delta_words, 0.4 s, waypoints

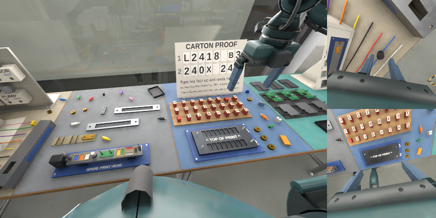R 264 224 330, 0 100 0, 99 0 14, 110. L -664 444 146, 0 100 -1, 51 -1 -86, 42. Base. Head -8 45. Camera 1299, 0 71 71, 100 0 0

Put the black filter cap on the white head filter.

R right 0 L left 3 down 33 away 1 tipaway 0 B500500500
